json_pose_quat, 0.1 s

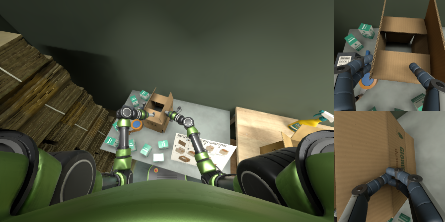R 535 -8 236, 56 36 -75, -27 -77 -57, 0, tips 0 -4 143, 12 2 146, -12 1 143. L 524 151 299, 63 -14 -76, -32 -94 -10, 76, tips 0 52 146, 12 -40 146, -12 -44 146. Base. Head 0 60. Camera 96 1 1041, 50 0 -87, 0 -100 0
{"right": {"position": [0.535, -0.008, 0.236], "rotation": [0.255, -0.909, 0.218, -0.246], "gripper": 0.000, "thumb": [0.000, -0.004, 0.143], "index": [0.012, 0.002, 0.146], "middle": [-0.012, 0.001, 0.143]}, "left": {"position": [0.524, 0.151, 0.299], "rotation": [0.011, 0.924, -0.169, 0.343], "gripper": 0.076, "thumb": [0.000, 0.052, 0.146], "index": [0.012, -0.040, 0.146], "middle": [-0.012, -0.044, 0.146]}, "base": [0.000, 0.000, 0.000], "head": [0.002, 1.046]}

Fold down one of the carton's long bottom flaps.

{"right": {"position": [0.529, -0.028, 0.241], "rotation": [0.254, -0.910, 0.218, -0.244], "thumb": [0.000, -0.003, 0.143], "index": [0.012, -0.002, 0.145], "middle": [-0.012, 0.002, 0.145]}, "left": {"position": [0.524, 0.146, 0.297], "rotation": [0.018, 0.924, -0.171, 0.341], "gripper": 0.062, "index": [0.012, -0.033, 0.146], "middle": [-0.012, -0.022, 0.144]}, "base": [0.000, 0.000, -0.001]}
